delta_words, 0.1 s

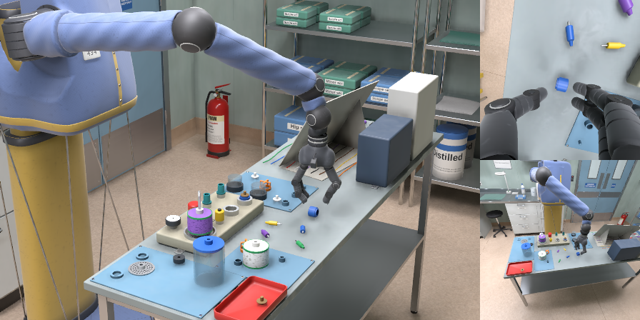R 235 1022 2181, 0 100 0, -96 0 29, 45, tips 0 -35 176, 15 33 178, -15 33 178. Base. Camera 1052, 0 38 92, 100 0 0

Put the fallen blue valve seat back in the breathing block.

R left 2 near 1 ccw 23 open 1t500500500i500500500m500500500 B500500500
